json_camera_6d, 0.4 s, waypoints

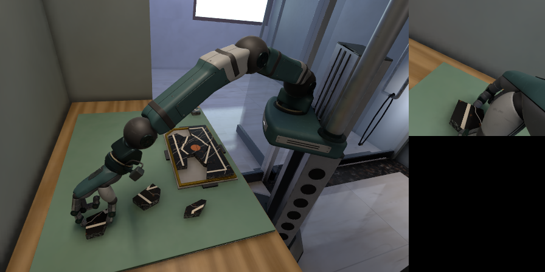R -260 201 513, -3 96 27, -97 5 -25, 25, tips 15 19 124, 15 74 125, 6 43 66. Base. Camera 515, 11 -82 -56
{"arm": {"position": [-0.260, 0.201, 0.513], "rotation": [0.250, 0.272, -0.929, -0.968, 0.045, -0.247], "gripper": 0.025, "thumb": [0.015, 0.019, 0.124], "index": [0.015, 0.074, 0.125], "middle": [0.006, 0.043, 0.066]}, "base": [0.000, 0.000, 0.000]}

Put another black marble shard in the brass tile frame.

{"arm": {"position": [-0.259, 0.202, 0.512], "rotation": [0.435, 0.410, -0.802, -0.899, 0.158, -0.408], "gripper": 0.010, "thumb": [0.016, 0.029, 0.122], "index": [0.016, 0.063, 0.123], "middle": [0.006, 0.044, 0.064]}, "base": [0.000, 0.000, 0.000]}
